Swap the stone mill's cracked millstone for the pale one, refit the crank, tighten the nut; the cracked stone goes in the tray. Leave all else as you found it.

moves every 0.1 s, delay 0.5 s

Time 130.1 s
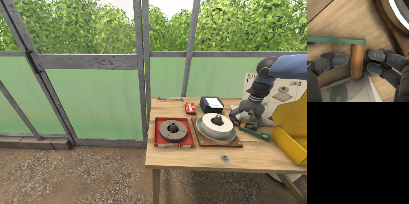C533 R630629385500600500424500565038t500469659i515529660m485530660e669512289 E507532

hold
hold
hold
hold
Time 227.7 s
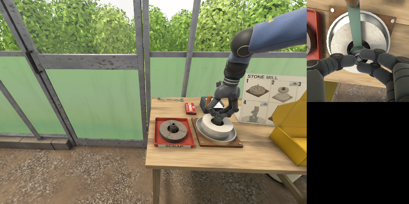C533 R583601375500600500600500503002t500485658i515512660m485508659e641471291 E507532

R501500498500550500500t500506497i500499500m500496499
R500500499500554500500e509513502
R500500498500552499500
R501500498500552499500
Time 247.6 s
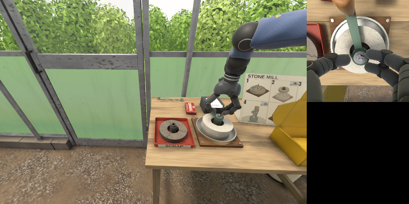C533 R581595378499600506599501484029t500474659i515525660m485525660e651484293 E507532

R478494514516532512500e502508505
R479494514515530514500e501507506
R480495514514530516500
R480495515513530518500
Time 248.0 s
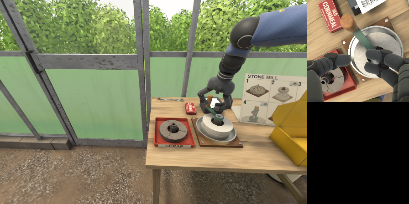C533 R573591385500596526580516442027t500475659i515524660m485524660e651484292 E507532

R480495517512530519500
R481496518510529520500e494507514
R482496519508528522500e493507513
R483497519506528523500
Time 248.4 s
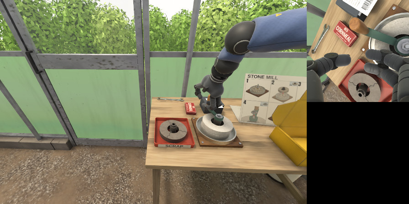C533 R564589392501588547540543419026t500475659i515524660m485524660e651485295 E507532

R484498520504528523500
R485498522502528524500
R485499522500527525500e495512515
R486498521500527525500e495512514
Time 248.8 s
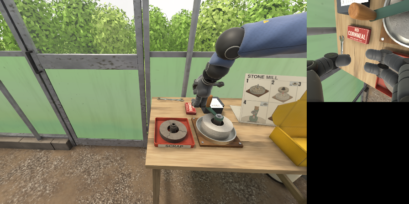C533 R556587400500580560487560421026t500475659i515524660m485524660e648487301 E507532

R486498521500527524500e494513515
R486500522499527524500e493515516
R487499523498527524500e492515516
R488501523496528523500e491515517
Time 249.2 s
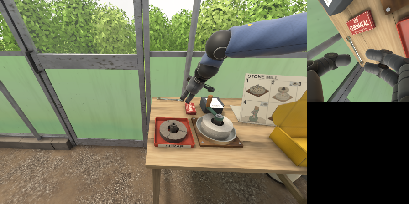C533 R549587410499577564437549440026t500475659i515524660m485524660e643491308 E507532

R488502524494528523500e488515519
R489504525493529522500e486515520
R491505525491529520500e482515522
R492507525489529518500e478513523
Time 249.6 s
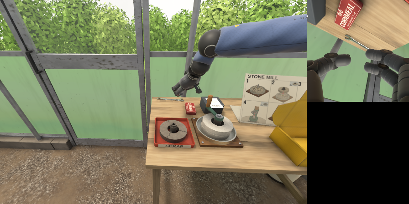C533 R544587419497577564408522468026t500475659i515524660m485524660e640495315 E507532

R492508526487530517500e472508523
R493510526486530515500e467509525
R494510526486530512500e463511526
R495511526485531511500e454502525
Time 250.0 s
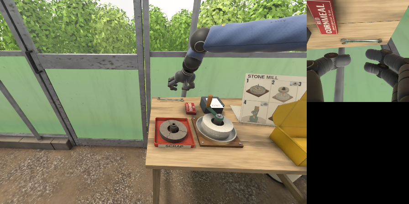C533 R539589431496582557402484515026t500475659i515524660m485524660e634500323 E507532

R495511526485532509500e446496524
R495509526486531507500e441497523
R495509525486531505500e437508525
R496509523487529503500e434513524
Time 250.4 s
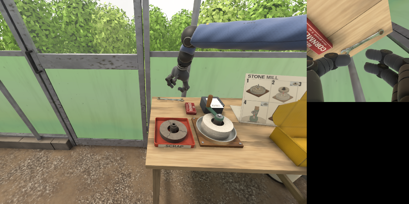C533 R537594442496591540426470560026t500475659i515524660m485524660e622504333 E507532

R496509521489526501500e431514520
R496507517491522500500e431515517
R496504512494517499500e441516513
R498501508497511499500e455514510
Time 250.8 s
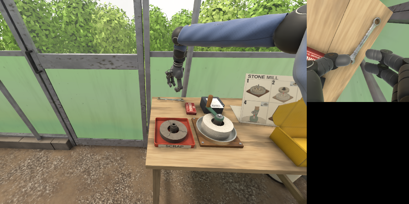C533 R536600453497598519467481592026t500475659i515524660m485524660e600503343 E507532

R499500503499505499500e474511506
hold
hold
hold
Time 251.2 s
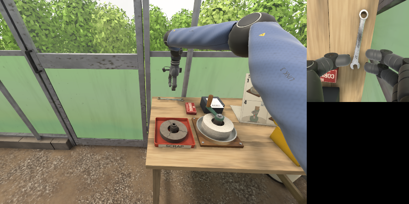C533 R534604461498600503504498600026t500475659i515524660m485524660e572508352 E507532

hold
hold
hold
R499499498
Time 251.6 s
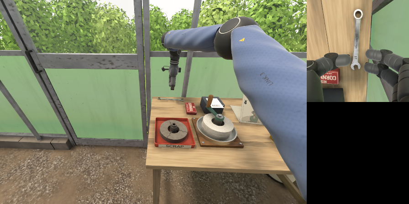C533 R534604463499600500511500599026t500475659i515524660m485524660e561510354 E507532

hold
R499499498
hold
R499499498
R499505498
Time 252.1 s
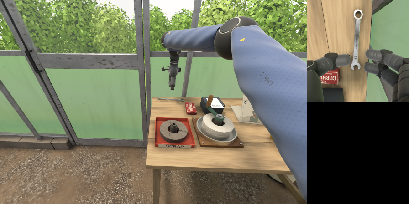C533 R534604463499600501510499599026t500475659i515524660m485524660e561510354 E507532

R499514498
R499527499
R498536499
R498538499
R498534499e499522507
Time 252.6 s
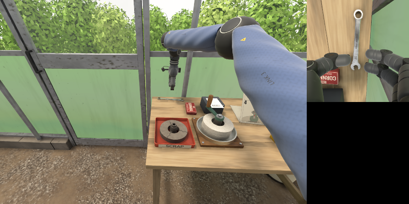C533 R534605463499600501510499599026t500475659i515524660m485524660e562510353 E507532

R498526499
R498518498
R499509498
R500502499
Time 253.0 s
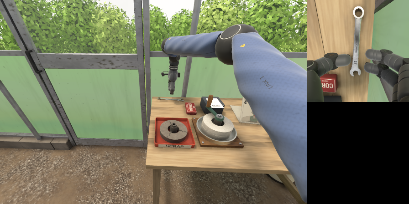C533 R534613463499600501511499599026t500475659i515524660m485524660e564516355 E507532

R500499499
hold
hold
R499500498
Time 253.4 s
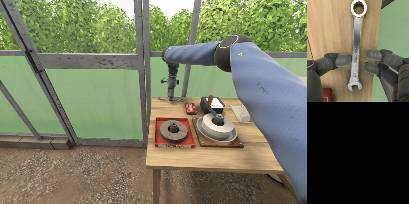C533 R533627463499600500511500599026t500475659i515524660m485524660e566522357 E507532

R499503498
R499504499
R500505499
R500504499
R499498499
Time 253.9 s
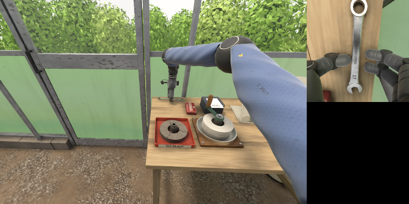C533 R533629463499600501511499599026t500475659i515524660m485524660e567523357 E507532

hold
hold
hold
hold
